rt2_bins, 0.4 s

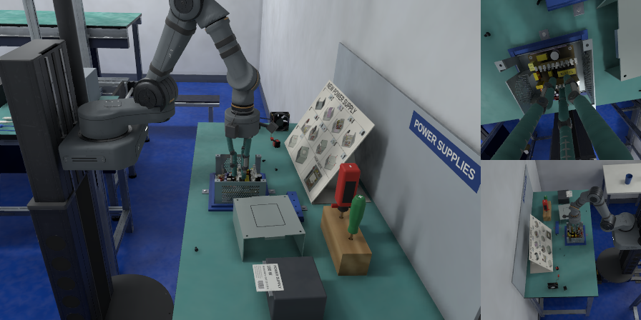R 463 -49 85, 0 0 -100, 50 -87 0, 20. Base. Camera 400 -1067 688, 5 87 -48, 100 -4 3

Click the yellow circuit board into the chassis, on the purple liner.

0 127 128 118 127 129 127 231 128 128 128
